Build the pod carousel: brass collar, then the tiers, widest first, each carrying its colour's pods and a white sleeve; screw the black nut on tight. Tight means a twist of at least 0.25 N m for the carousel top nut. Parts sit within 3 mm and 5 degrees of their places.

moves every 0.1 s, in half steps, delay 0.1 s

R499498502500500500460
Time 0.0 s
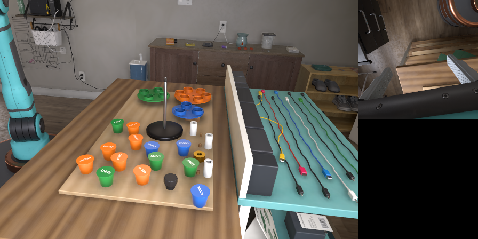C527 R348553389500600500501500600110

R509500504500500500460
R527506508500498500460
R557514513500492500476
R587522520500482502500
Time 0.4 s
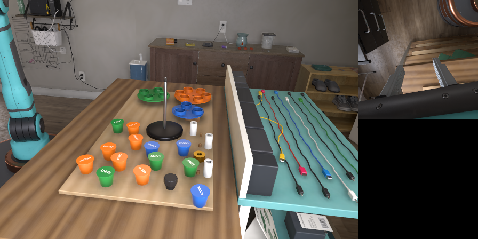C527 R352554390500600500500500600052

R609528525499470504500
R618530527499460506500
R618530527498452507500
R613528526498448507500
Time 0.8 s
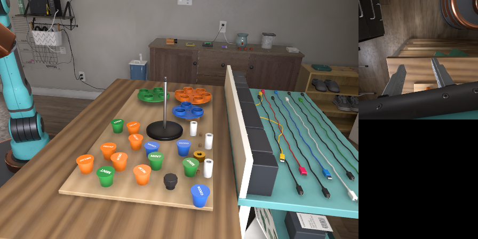C527 R368559393497600499483500598052

R611528525497446505500
R609528525499446504500
R608528523497446505500
R608530523498446507500
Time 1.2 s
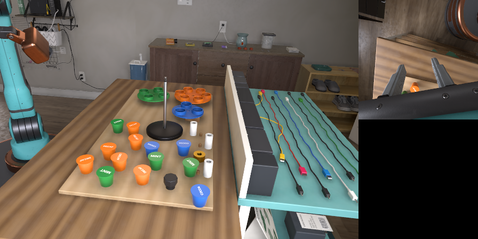C527 R385563397494600497456500590052

R608528523498446507500
R608528523495446505500
R610526523495446505500
R610528523495446503500
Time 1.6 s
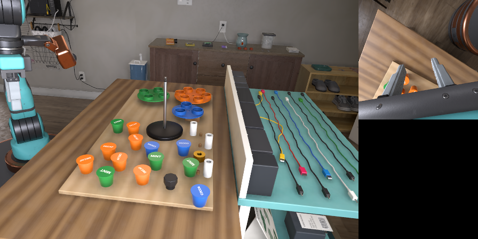C527 R401568400492599492433500574052

R610528523495446503500
R610528523495446503500
R610526523495444503500
R612528523493446504500
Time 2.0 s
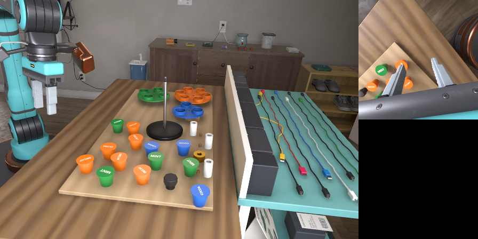C527 R418572404492599487415500552052

R612528521493446504500
R612528523492446502500
R612526523494446501500
R612528523494444499500
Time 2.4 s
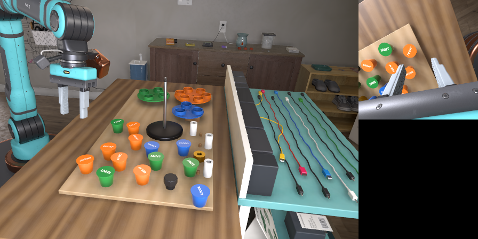C527 R435577407495598482404500526052

R612526523492446500500
R612528523492446500500
R612528523492446500500
R615528524492446500500
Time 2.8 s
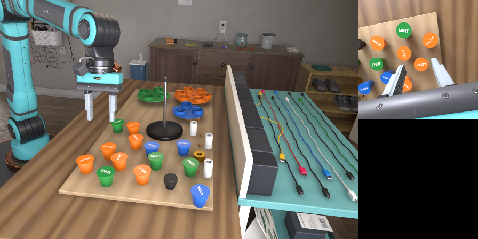C527 R452582410500597477400500498052

R615528524493444498500
R615526524493446498500
R613526524493446496500
R615528524493446496500
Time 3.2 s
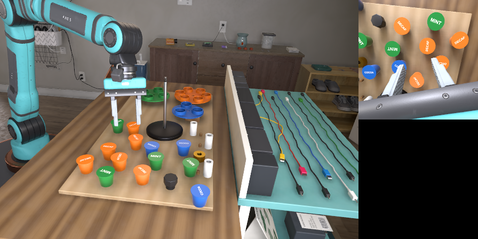C527 R469586414507597475405500470052

R615526526493446496500
R615526526493444496500
R617528526493446496500
R622528528492446494500
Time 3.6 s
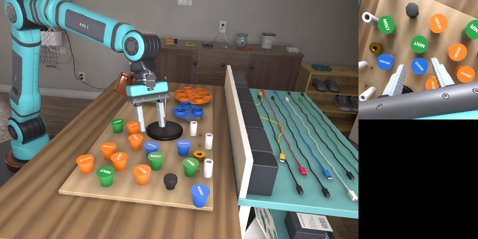C527 R487591417516595475417500445052

R626530528494450493500
R631532531495458495500
R616528528497470497500
R594524523497482497500
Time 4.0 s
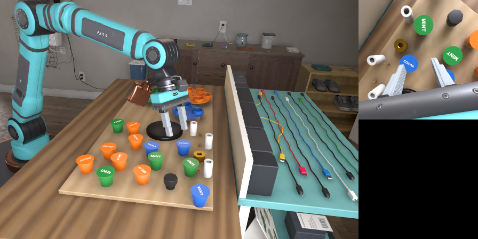C527 R506596422524594477432500427052

R561514516
R533504509500496498500
hold
hold
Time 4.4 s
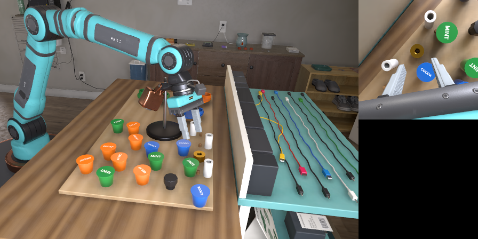C527 R514598423526594478435500424052

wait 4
R497494503
R495492503
hold
R497494503
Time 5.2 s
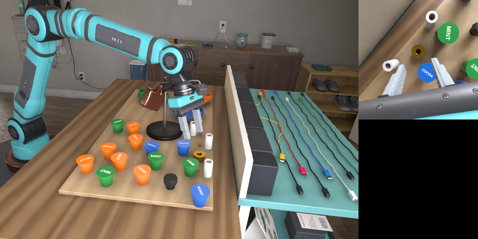C527 R514598424526594478435500424052

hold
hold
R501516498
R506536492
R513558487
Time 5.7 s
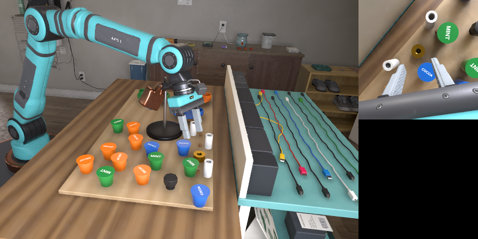C527 R514598424526594478435500424052

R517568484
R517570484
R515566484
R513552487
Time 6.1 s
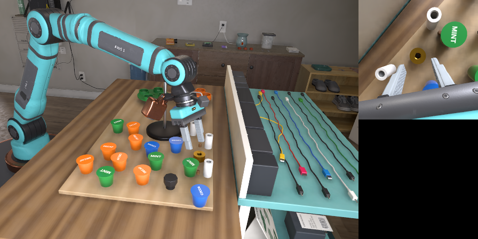C527 R516609421526594478435500424052

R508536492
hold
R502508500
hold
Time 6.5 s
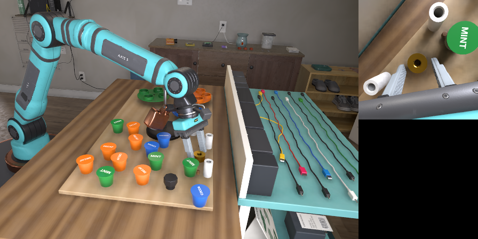C527 R518615420526594478435500424052

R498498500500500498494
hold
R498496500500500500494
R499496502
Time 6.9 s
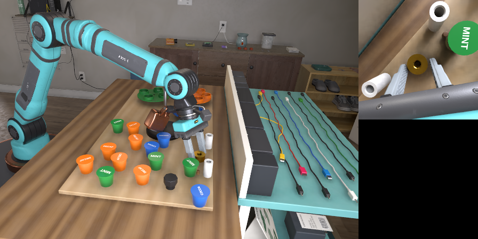C527 R518615419526594478435500424040

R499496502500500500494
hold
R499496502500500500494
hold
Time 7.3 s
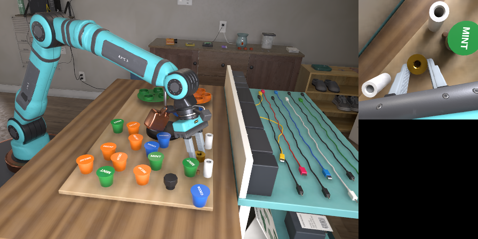C527 R518615419526594478435500424036

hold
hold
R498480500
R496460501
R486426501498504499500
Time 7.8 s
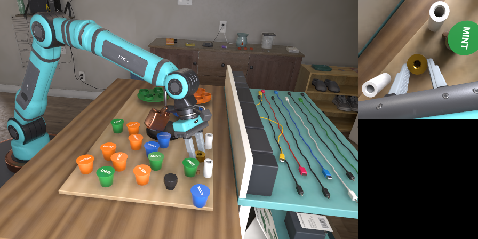C527 R518615419526594478435500424036

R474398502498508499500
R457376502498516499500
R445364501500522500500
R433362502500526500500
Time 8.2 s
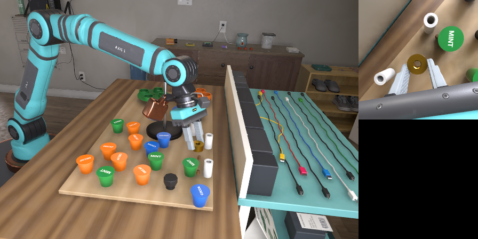C527 R514601419525594476431500427036

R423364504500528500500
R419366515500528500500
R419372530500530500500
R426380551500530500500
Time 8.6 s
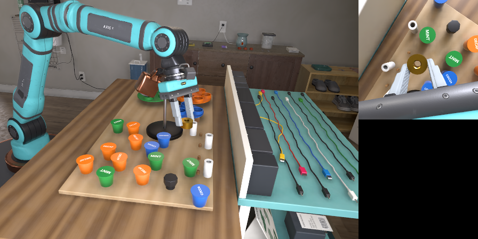C527 R504581420522594473422500438036

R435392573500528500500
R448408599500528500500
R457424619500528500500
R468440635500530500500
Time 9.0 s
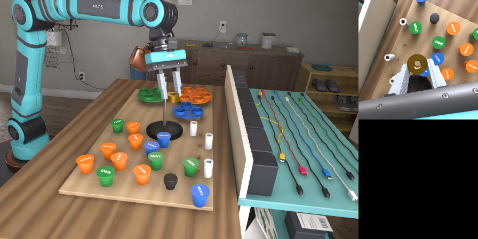C527 R494565430517594470413500450036

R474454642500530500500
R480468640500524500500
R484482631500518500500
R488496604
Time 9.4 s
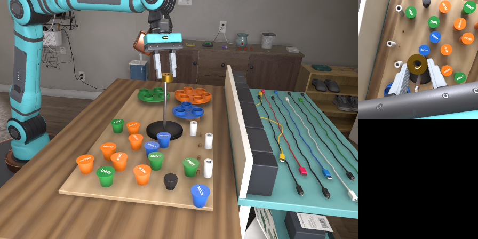C527 R490559451513594468407500463036

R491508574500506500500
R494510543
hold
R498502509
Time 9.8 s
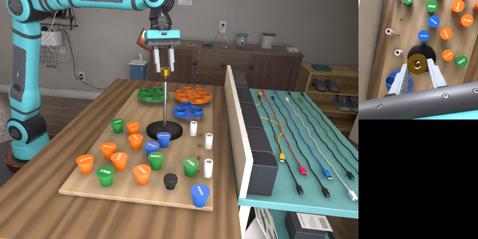C527 R489560462511594467406500467036

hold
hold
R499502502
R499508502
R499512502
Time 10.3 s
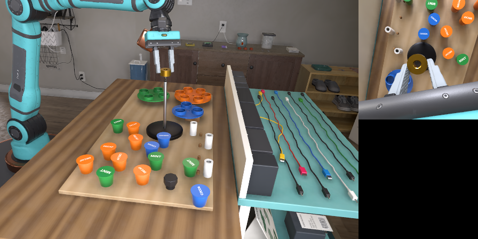C527 R489561462511594468406500467036

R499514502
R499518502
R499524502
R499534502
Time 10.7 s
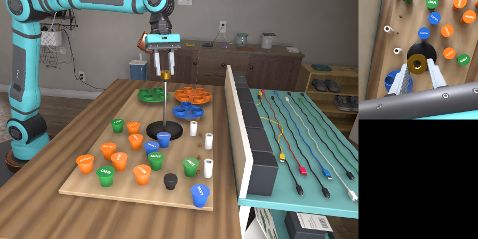C527 R489564462511594468406500467036

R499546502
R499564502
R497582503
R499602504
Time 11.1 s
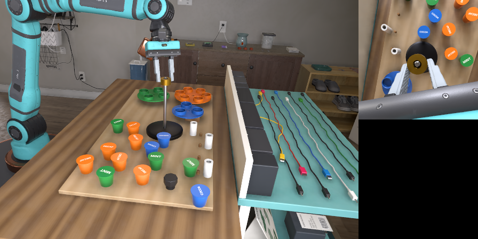C527 R489571462511594467406500467036

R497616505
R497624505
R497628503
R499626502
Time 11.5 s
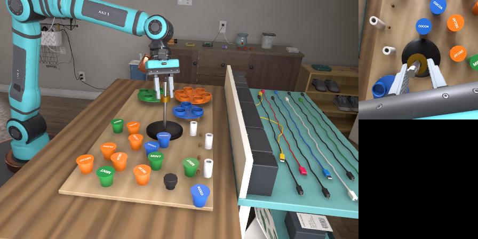C527 R489589462511594467406500467036

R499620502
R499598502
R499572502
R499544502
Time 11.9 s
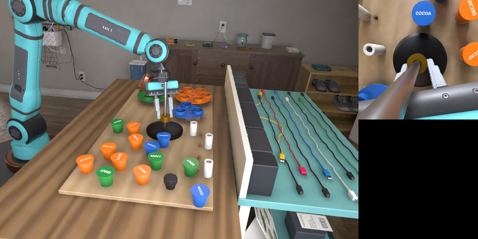C527 R489607462511594468406500467036

R499526502500500500512
R499512502
hold
hold
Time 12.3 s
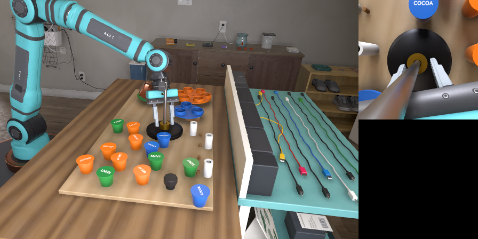C527 R489611462511594468406500467048

hold
hold
R499480502
R499460502
R499426502
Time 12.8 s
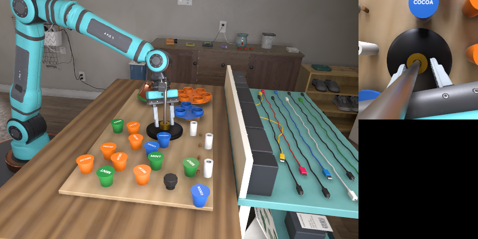C527 R489610462511594468406500467048

R498398500
R498372500
R496356501500500500511
R497348503
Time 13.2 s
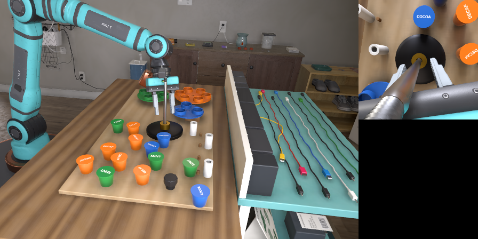C527 R489594462511594468406500467054

R496346501
R494356493
R489370480
R478400452502496500500
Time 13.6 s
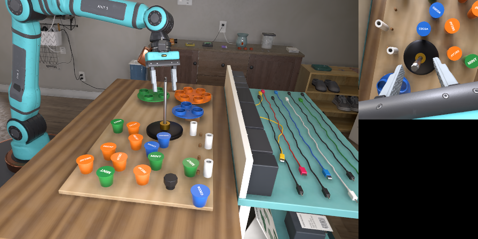C527 R489572461511594468406500467059

R465432424506494501500
R462474402509490502500
R464512393511488504500
R482554406512486505500
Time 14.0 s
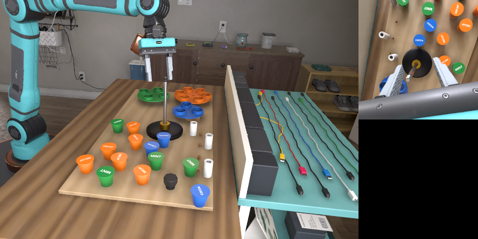C527 R484565449512595472407500463059

R498590422514486505500
R516616445514486507500
R528630462514486507500
R533632476512486505500
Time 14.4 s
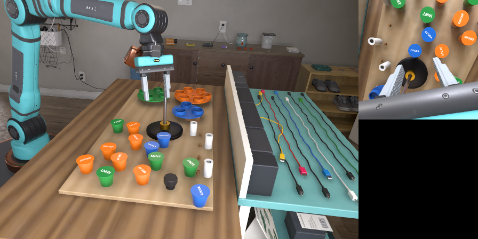C527 R485580438510597480410500456059

R531624484510488506500
R522602491
R513574495
R506544499
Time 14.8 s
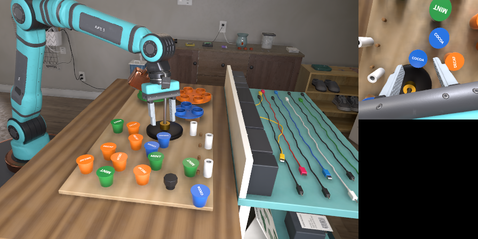C527 R490598436508598485413500451059

hold
hold
hold
hold
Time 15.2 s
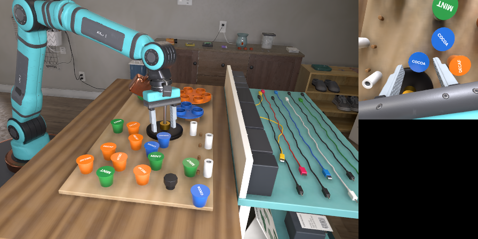C527 R490601436508598485413500451059

hold
R498512500
R498528500
R498542500
R499546502
R499538502
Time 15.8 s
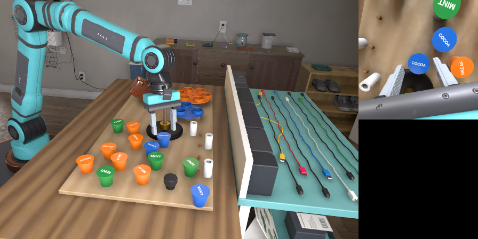C527 R490605436508598485413500451059

R499526502500500500497
R497514503500500500496
R497508503500500500497
hold
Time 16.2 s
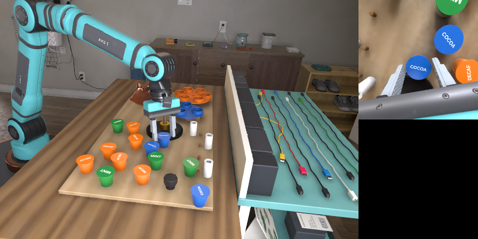C527 R490610436508598485413500451053

R498500500500500500497
hold
R498496500500500498497
hold
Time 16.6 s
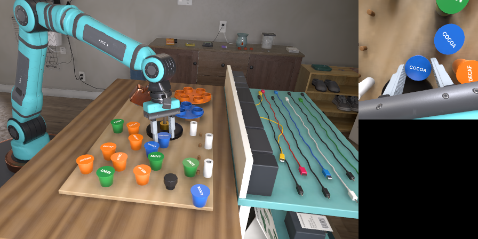C527 R490610436508599485413500451047

R499496502500500498497
hold
R499494502
R498480500
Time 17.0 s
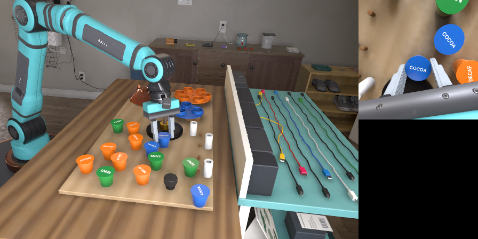C527 R490610436509598485413501451047

R497460497
R492434477
R490416457
R489414435
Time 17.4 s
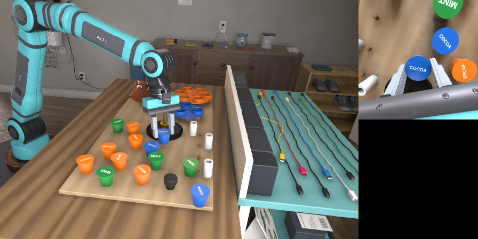C527 R489603433509598485413501451047

R496426423
R515458424
R538492433
R558530449
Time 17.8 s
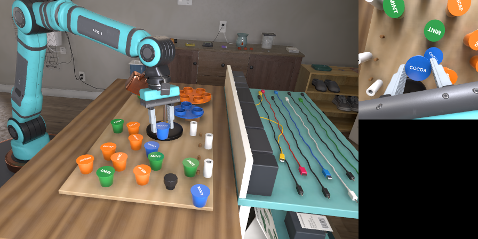C527 R491595422509598485413501451047

R567558461
R556568476
R536564487
R518550496
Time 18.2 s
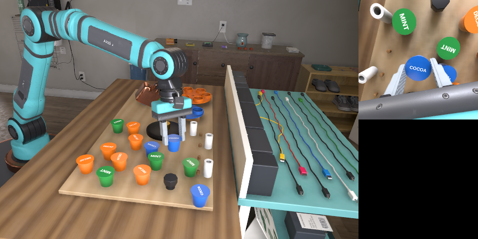C527 R500604417509599485413500451047

R506536501
R502526501
R500516502500500500512
R498508500
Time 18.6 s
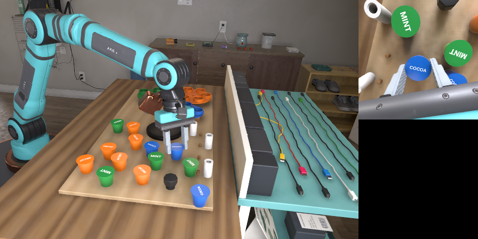C527 R501609417509598485413500451059

hold
hold
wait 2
R499480502
R497460505
